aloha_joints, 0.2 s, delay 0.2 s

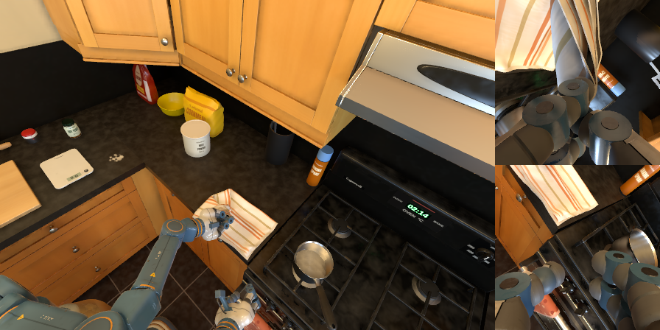R joints 62 27 50 141 -3 -26 0, 466 -202 1076, 77 28 -57, 61 -59 53, 24, tips 0 -24 116, 15 23 118, -15 23 118. L joints -70 88 -79 115 -29 -45 -52, 606 16 1087, 87 -15 -47, 45 64 62, 0, tips 0 -2 111, 24 5 112, -24 1 114. Torso joints 269. Camera 296 -293 1870, 53 41 -74, 67 -74 8
[-1.221, 1.534, -1.378, 2.001, -0.502, -0.777, -0.910, 0.00, 0.000, -0.002, 0.111, 0.024, 0.005, 0.112, -0.024, 0.001, 0.114, 1.083, 0.472, 0.879, 2.465, -0.055, -0.453, 0.001, 0.21, 0.000, -0.024, 0.116, 0.015, 0.023, 0.118, -0.015, 0.023, 0.118, 0.269]

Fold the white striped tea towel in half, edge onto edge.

[-1.233, 1.602, -1.363, 1.953, -0.505, -0.743, -0.946, 0.00, 0.000, -0.013, 0.102, 0.015, 0.010, 0.108, -0.016, 0.011, 0.108, 1.083, 0.472, 0.879, 2.465, -0.056, -0.453, 0.001, 0.21, 0.000, -0.024, 0.116, 0.014, 0.023, 0.117, -0.015, 0.023, 0.118, 0.269]
